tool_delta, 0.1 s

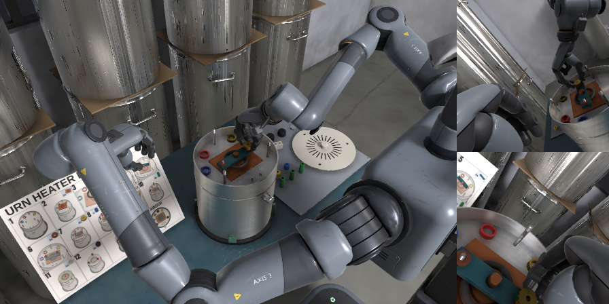R 58 726 769, 1 100 -1, -65 2 76, 17, tips 15 29 124, 25 63 124, 6 61 123, -14 43 56. L -194 617 599, 18 94 29, -49 34 -80, 20, tips 17 -29 123, 25 -65 125, 6 -65 124, -14 -66 121. Base. Camera 991, 0 70 71, 100 0 0

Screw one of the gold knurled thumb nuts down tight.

R504501500499500540485t503506499i500497499m500499500r500500500 L499502500500500500501t500501500i500500500m500500500r500500500 B500500500
